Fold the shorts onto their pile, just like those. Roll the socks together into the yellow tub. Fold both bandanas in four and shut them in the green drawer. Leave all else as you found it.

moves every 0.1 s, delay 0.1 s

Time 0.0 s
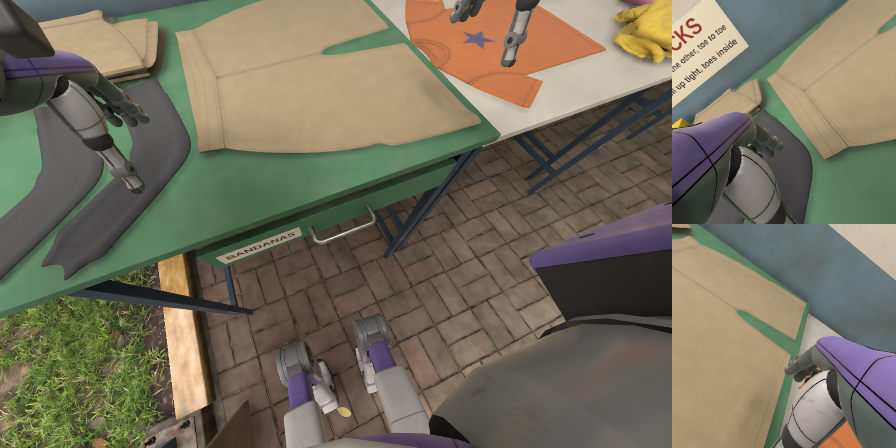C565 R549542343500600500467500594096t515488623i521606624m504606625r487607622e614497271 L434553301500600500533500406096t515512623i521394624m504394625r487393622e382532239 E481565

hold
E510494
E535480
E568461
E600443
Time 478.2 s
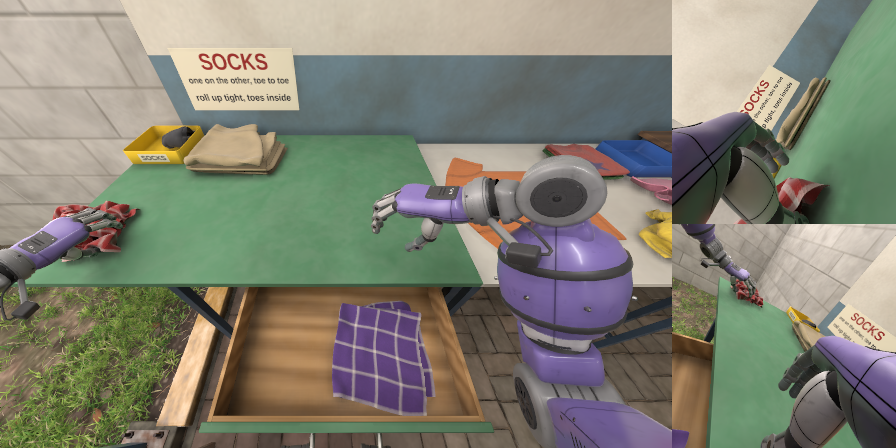C548 R525579314478597513417474549051t515514625i521580625m504580626r487581622e574595254 L357607335489575566450553432056t515489625i521418626m504418626r487417622e373540235 E500548

L504500500
L507500499
L507500499
L506500500t500501500
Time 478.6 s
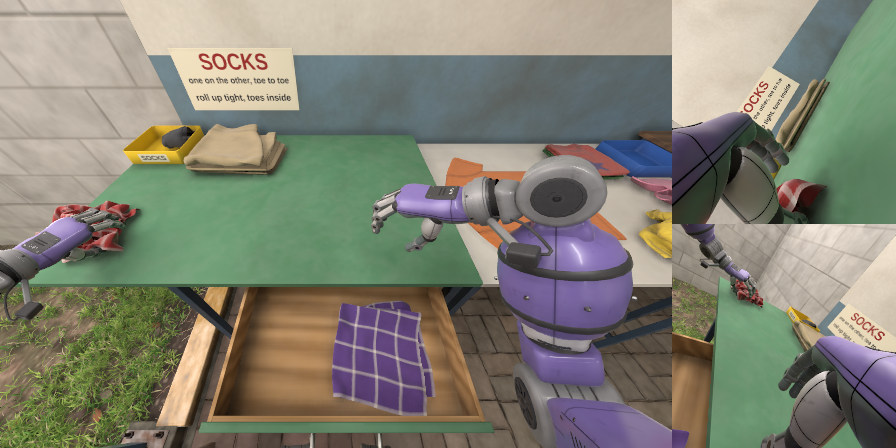C548 R525579314478597513417474549051t515514625i521580625m504580626r487581622e574595254 L359607335489575566450553432055t515488624i521418626m504418626r487417622e372540234 E500548

L504500501
L503500503
L503499505
L502499506t500497500i500503500m500503500r500503500
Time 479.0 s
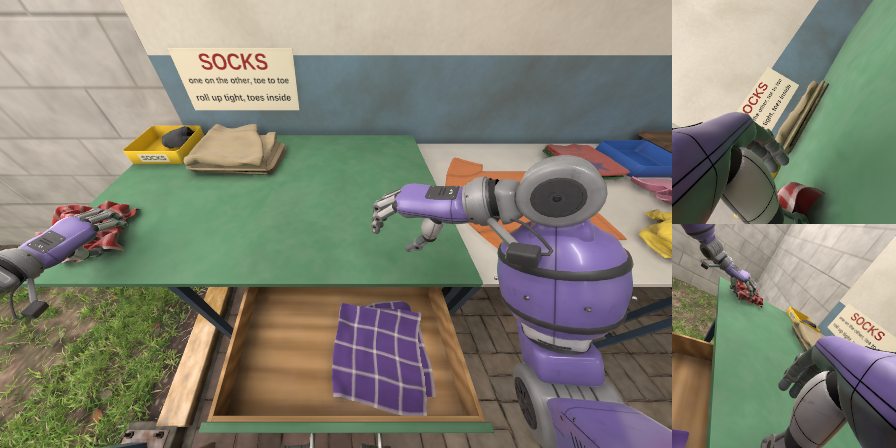C548 R525579314478597513417474549051t515514625i521580625m504580626r487581622e574595254 L361607336489575566450553432056t515489624i521418626m504418626r487417622e372539234 E500548

Lt500494500m500502500r500507500
L499501500t500498500i500502500m500502500r500502500
L498502498t500499500i500501500r500504500
L498502497t500490499i500507499m500504499r500505500
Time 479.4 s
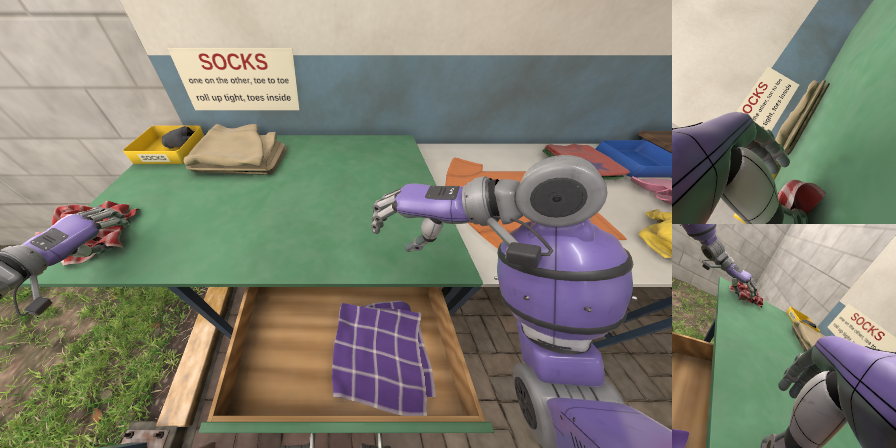C548 R525579314478597513417474549051t515514625i521580625m504580626r487581622e574595254 L361607337489575566450553432050t515485624i521421626m504420626r487421622e373540234 E500548

L498502497t500499500i500502500m500503500r500502500
L498502497t499496500i500505500m500505500r500505500
L498502498t499498500i500504500m500505500r500505500
L498502498i500505500m500505500r500505500
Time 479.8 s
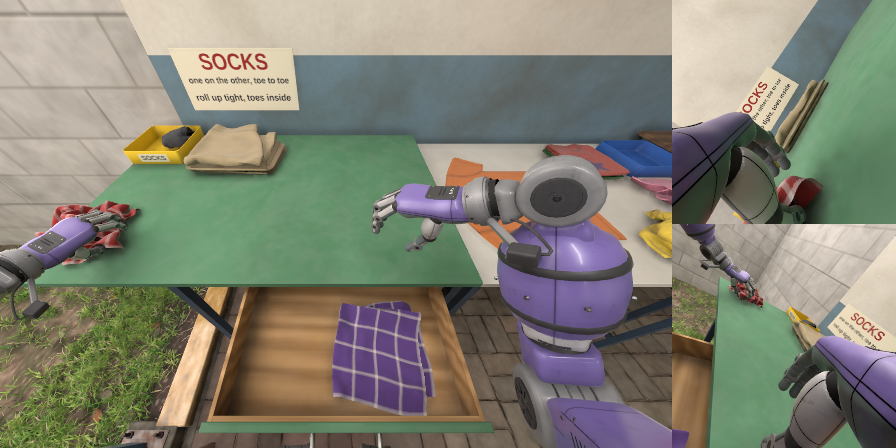C548 R525579314478597513417474549051t515514625i521580625m504580626r487581622e574595254 L360607336489575566450553432040t515481624i521426625m504425625r487427622e372540234 E500548

L499503497t500497500i500505500m500505500r500505500
L498502497t500494500i500505500m500505500r500505500
L498502498i500505500m500505500r500505500
L498502498t500495500i500505500m500505500r500505500
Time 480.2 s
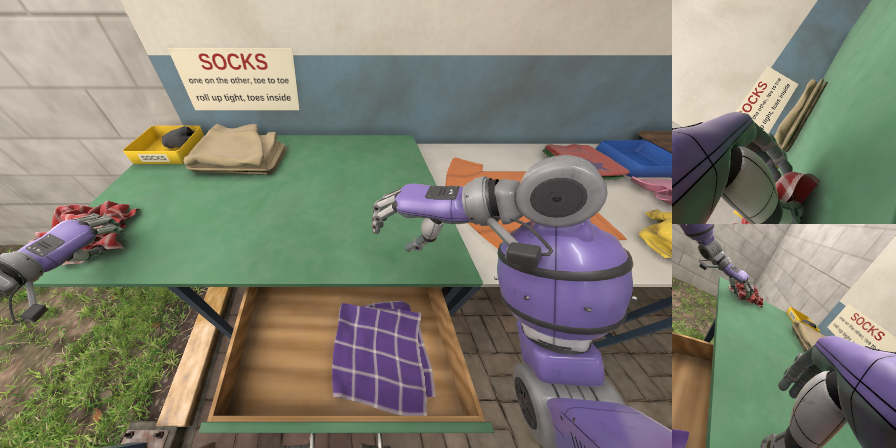C548 R525579314478597513417474549051t515514625i521580625m504580626r487581622e574595254 L359608335489575566450553432028t515475624i521433625m504432625r487433622e373540234 E500548

L499502498i500505500m500505500r500505500
L498502497t500495500i500505500m500505500r500505500
L498502497t500492500i500505500m500505500r500505500
L498502498t500496500i500505500m500505500r500506500
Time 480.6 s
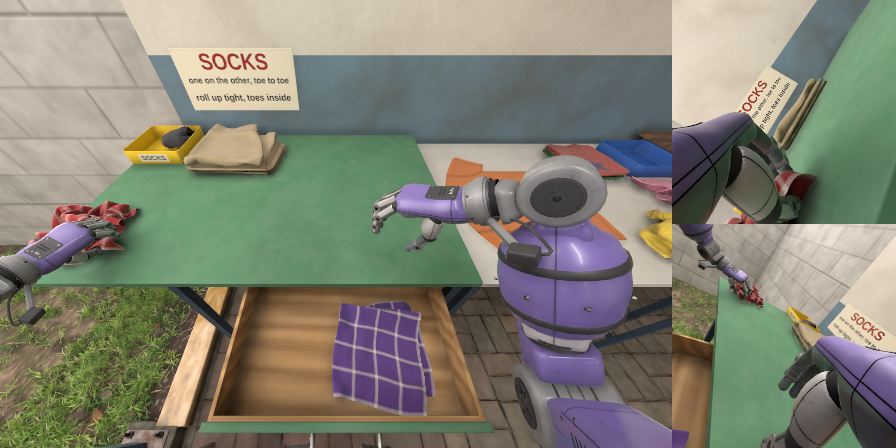C548 R525579314478597513417474549051t515514625i521580625m504580626r487581622e574595254 L358609334489575566450553432017t515470624i521439625m504438625r487440622e373541234 E500548

L498502498t500496500i500505500m500505500r500506500
L499502498t500496500i500505500m500506500r500506500
L499501498i500506500m500506500r501506500
Lt500496500i500506500m500506500r501506500
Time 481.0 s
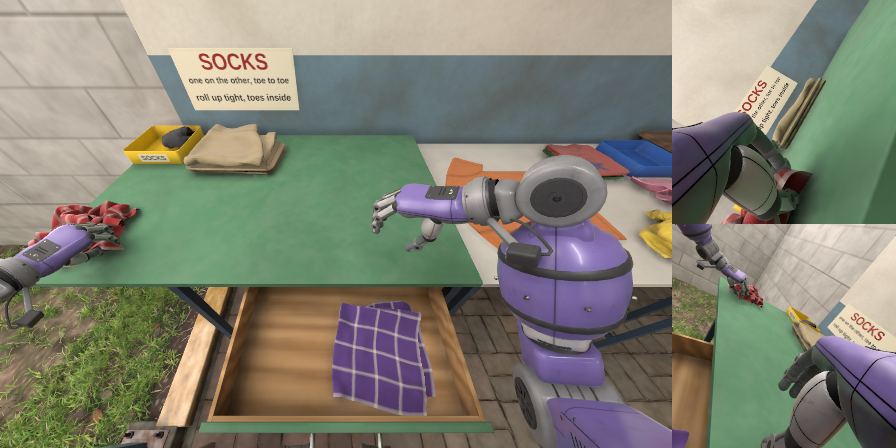C548 R525579314478597513417474549051t515514625i521580625m504580626r487581622e574595254 L358610333489575566450553432005t515464624i521445626m504445626r487447622e373541234 E500548

Lt500496500i500506499m500506499r500505500
Lt500496500i500506498m500506499
Lt500494500m500504500
Lt500493500
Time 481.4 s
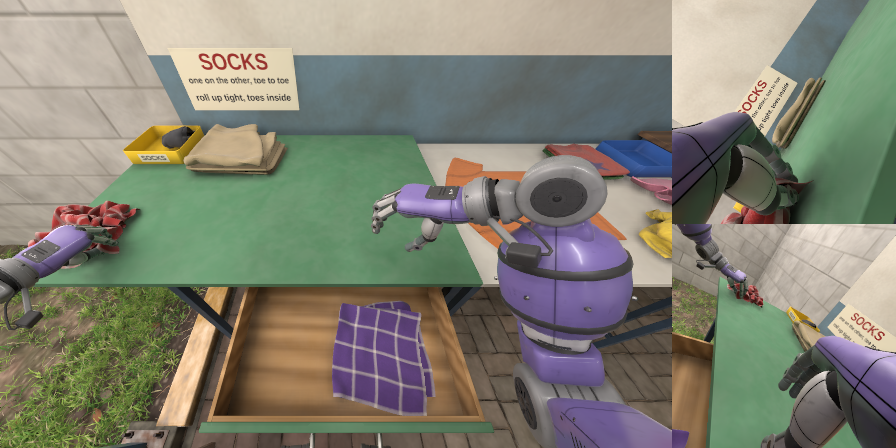C548 R525579314478597513417474549051t515514625i521580625m504580626r487581622e574595254 L358610333489575566450553432000t515463625i522449626m504451625r487453622e373541234 E500548

Lt502483494i499510496m501505497
Lt504469485i497518492m501510494
Lt506458476i496525487m502514492
hold
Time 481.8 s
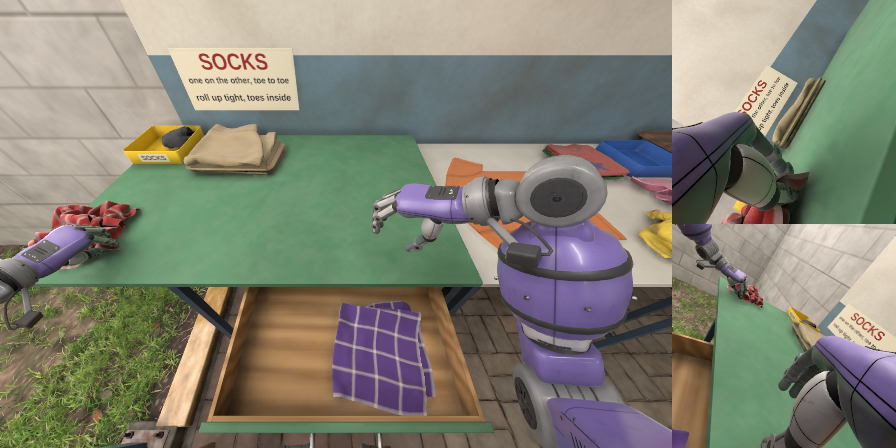C548 R525579314478597513417474549051t515514625i521580625m504580626r487581622e574595254 L358610333489575566450553432000t515460625i523449626m502453625r487453622e373541234 E500548

hold
hold
hold
hold
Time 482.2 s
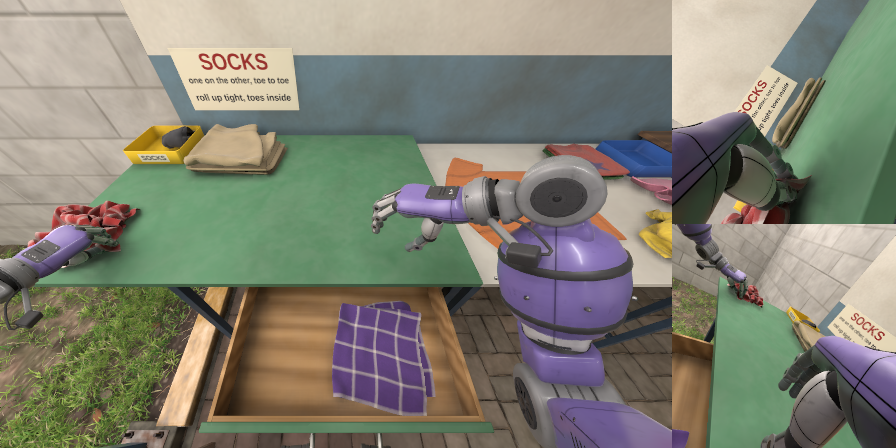C548 R525579314478597513417474549051t515514625i521580625m504580626r487581622e574595254 L358610333489575566450553432000t514459625i522449626m503453625r487453622e373541234 E500548

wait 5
Li496525487
hold
hold
hold
hold
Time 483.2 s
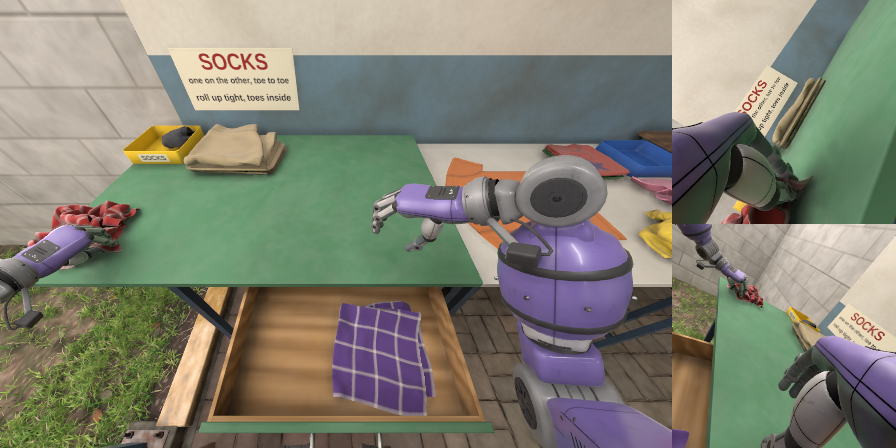C548 R525579314478597513417474549051t515514625i521580625m504580626r487581622e574595254 L358610333489575566450553432000t514459625i522449626m503453625r487453622e373541234 E500548

hold
hold
Lm502511493
hold
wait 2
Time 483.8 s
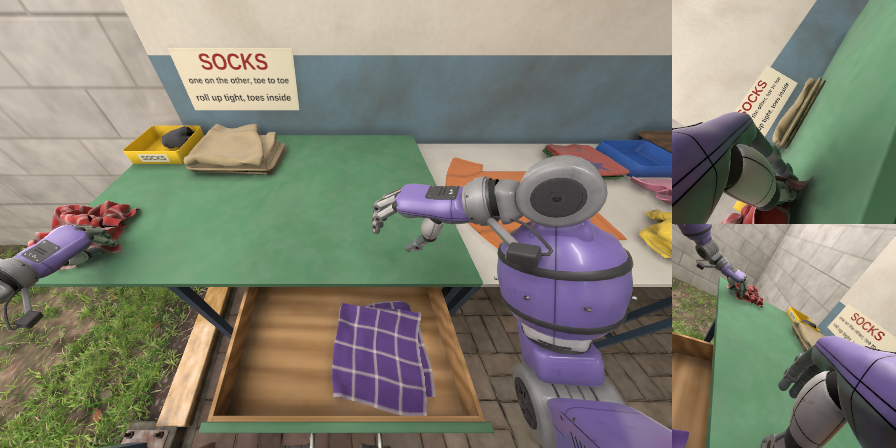C548 R525579314478597513417474549051t515514625i521580625m504580626r487581622e574595254 L358610333489575566450553432000t515459625i522449626m504453625r487453622e373541234 E500548

L502490500498498494500
L505480501497496487500m501512493
L507474501497495484500
L508475501497495484500
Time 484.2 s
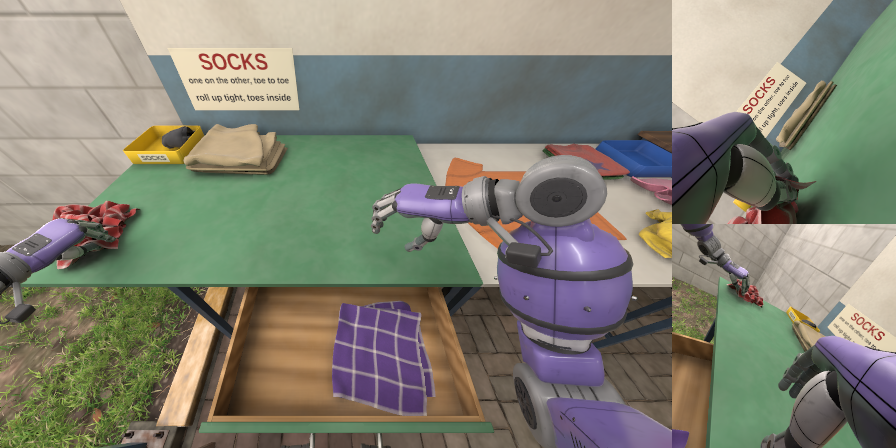C548 R525579314478597513417474549051t515514625i521580625m504580626r487581622e574595254 L359604333496577563459556428000t515459625i522449626m504453626r487453622e372538232 E500548

L509475500498495484500
L510474500498495484500
L511474501497495484500
L512474501497495484500
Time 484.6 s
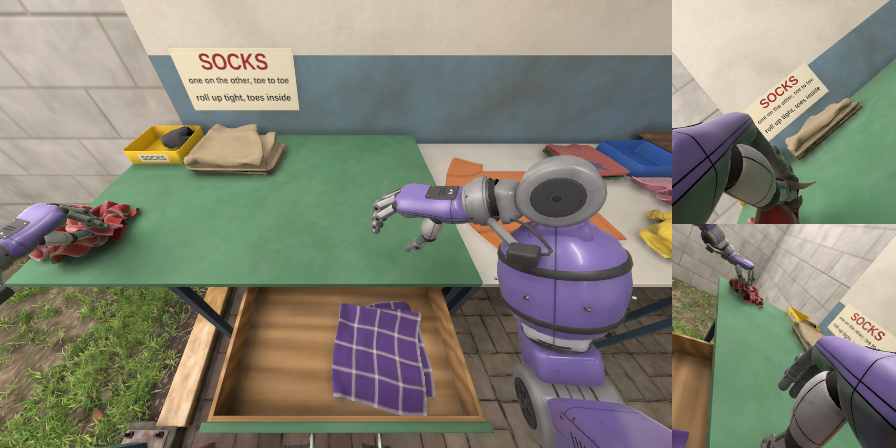C548 R525579314478597513417474549051t515514625i521580625m504580626r487581622e574595254 L364593333510579560479561423000t515459625i522449626m504453626r487453622e371531228 E500548

L514473501497495484500
L513476500498496486500
L508485500499498491500
hold
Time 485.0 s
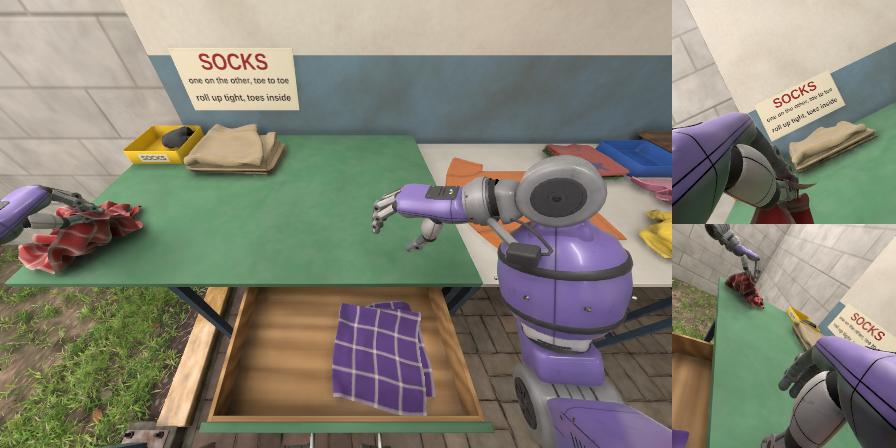C548 R525579314478597513417474549051t515514625i521580625m504580626r487581622e574595254 L370582333523578558498560420000t515459625i522449626m504453626r487453622e371525225 E500548

hold
hold
hold
hold
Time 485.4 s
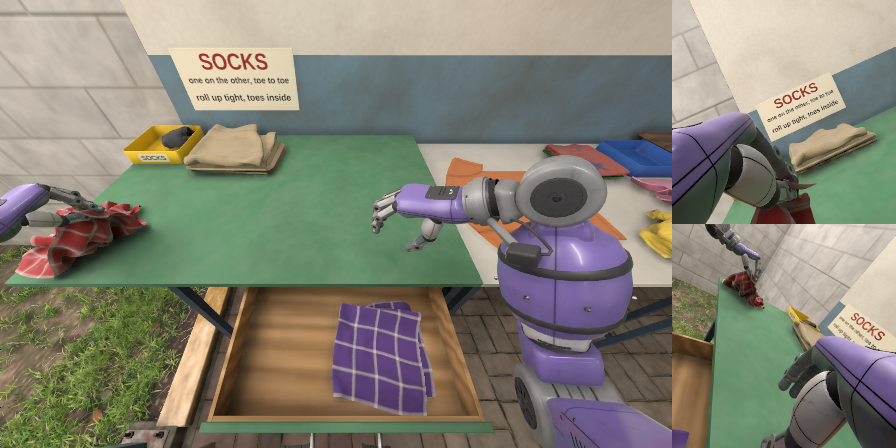C548 R525579314478597513417474549051t515514625i521580625m504580626r487581622e574595254 L370582333524578558499560420000t515459625i522449626m504453626r487453622e371524224 E500548

L505485502498498493500
L511470504497495487500e501488490
L514464504497495485500e501487491
L514465503497495484500
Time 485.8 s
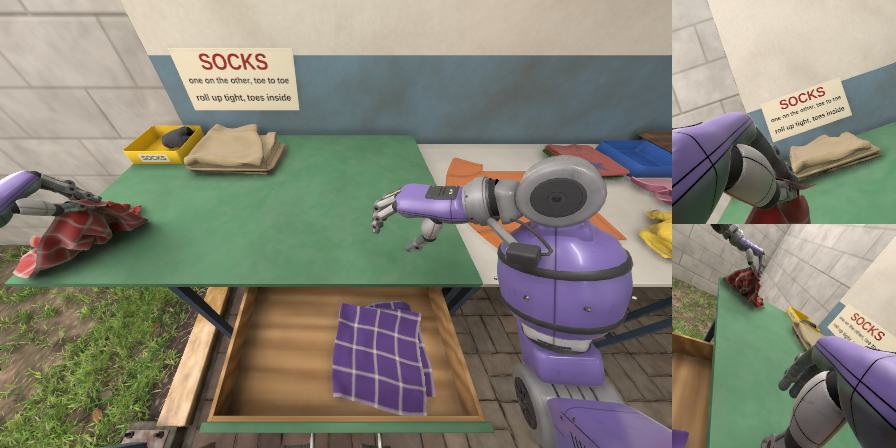C548 R525579314478597513417474549051t515514625i521580625m504580626r487581622e574595254 L374574334531576557510557419000t515458625i522449626m504453626r487453622e371522223 E500548

L515467503497495485500
L517466504498495484500
L519466504498495484500t506462478
L519467503497495484500
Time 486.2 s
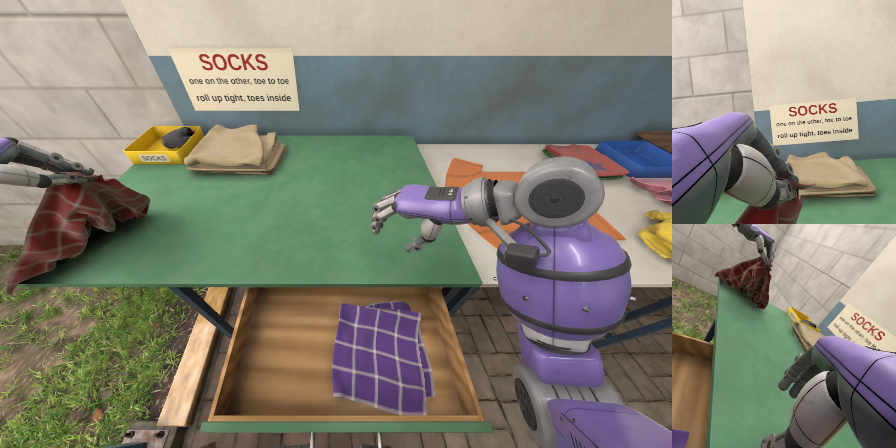C548 R525580314478597513417474549051t515514625i521580625m504580626r487581622e574595253 L381559336544569557529549418000t515458624i522448626m504453626r487453622e372515220 E500548

L520468503497495484500
L521469503497496485500
L522468503498496487500
L524468503498497489500
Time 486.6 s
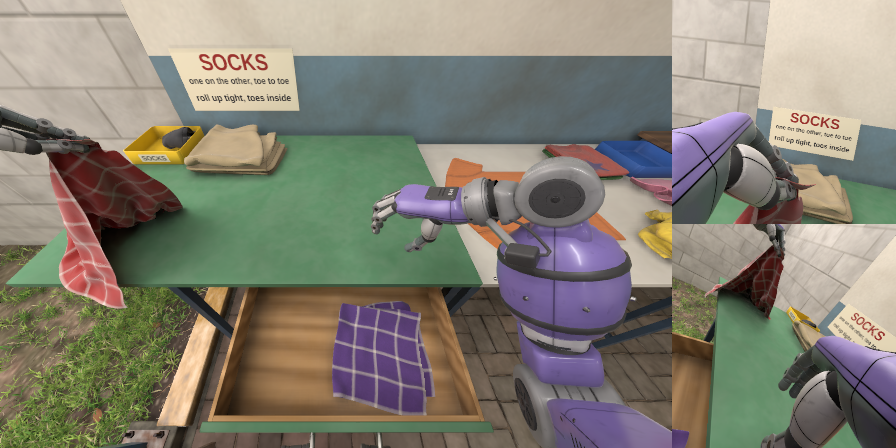C548 R525580314478597513417474549051t515514625i521580625m504580626r487581622e574595253 L391545337555561557545537418000t515458624i522448626m504453626r487453622e374507219 E500548

L526467503499497490500
L528467503499497490500
L530466502498497490500
L531467502498497490500
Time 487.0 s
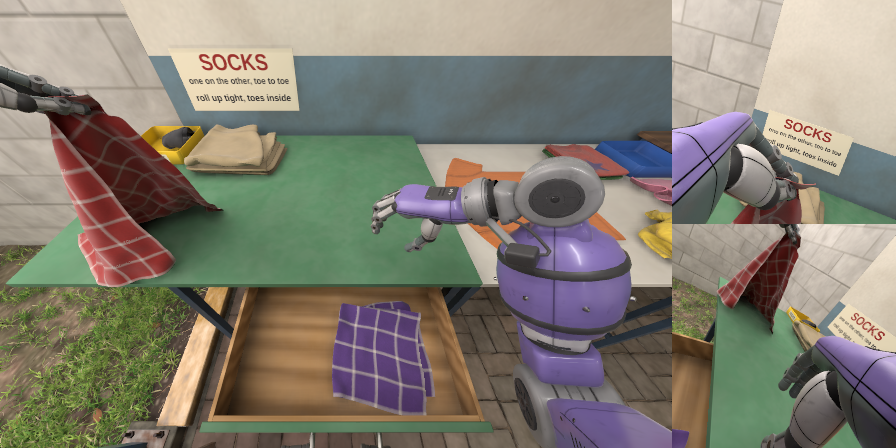C548 R525580314478597513417474549051t515514625i521580625m504580626r487581622e574595253 L403530339561553559554527420000t515458624i522448626m504453626r487453622e376501218 E500548

L531470502499497490500e503492503
L531473502499497490500e502495506
L531476501498497490500e499502508
L529480500498497491500
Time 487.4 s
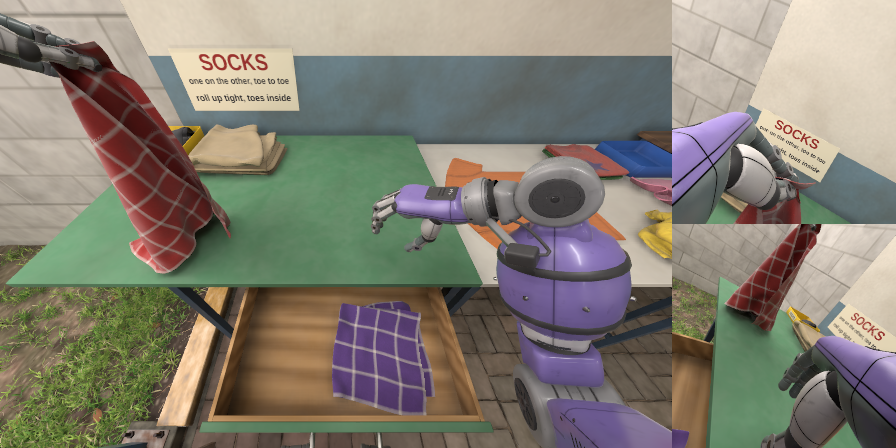C548 R525580314478597513417474549051t515514625i521580625m504580626r487581622e574595253 L416517339565545561561516422000t515457624i522448626m504453626r487453622e378496220 E500548

L528483500499498493500
L528485501500499495500
L527486501500500497500
L528487500499500497500e508483511
